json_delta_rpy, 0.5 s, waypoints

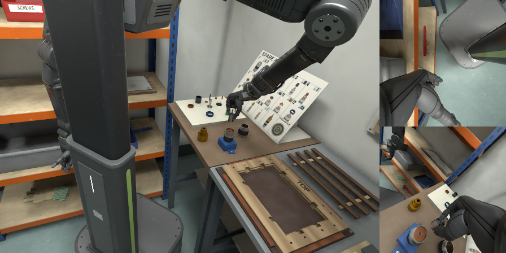R 250 -306 935, -1 0 -100, 48 88 0, 7, tips 13 26 104, 13 55 105, 6 38 53, -8 35 47, -18 35 43. L -111 273 625, -81 -5 -58, -56 -18 81, 81, tips 13 10 103, 18 -89 104, 3 -90 105, -11 -90 102, -24 -88 86. Base. Camera -521 -512 1375, 75 37 -55, 49 -87 9

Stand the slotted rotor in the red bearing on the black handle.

{"right": {"position": {"x": -18.1, "y": -11.2, "z": -17.4}, "rotation": {"roll": -0.4, "pitch": 0.8, "yaw": 0.0}, "grip": 0.00, "thumb": {"thumb_x": 0.8, "thumb_y": 12.8, "thumb_z": -3.8}, "index": {"index_x": 1.4, "index_y": -12.4, "index_z": -4.0}, "middle": {"middle_x": 0.0, "middle_y": -0.2, "middle_z": 0.4}, "ring": {"ring_x": -0.1, "ring_y": -0.7, "ring_z": 0.8}, "little": {"little_x": 0.3, "little_y": 0.0, "little_z": -0.1}}, "left": {"position": {"x": 0.3, "y": 0.2, "z": 0.0}, "thumb": {"thumb_x": 0.0, "thumb_y": -0.1, "thumb_z": 0.0}, "index": {"index_x": 0.0, "index_y": 0.1, "index_z": 0.0}, "middle": {"middle_x": 0.0, "middle_y": 0.1, "middle_z": 0.0}, "little": {"little_x": 0.0, "little_y": 0.1, "little_z": 0.0}}, "base": {"forward": -0.1, "left": 0.0, "turn_left": 0.0}}
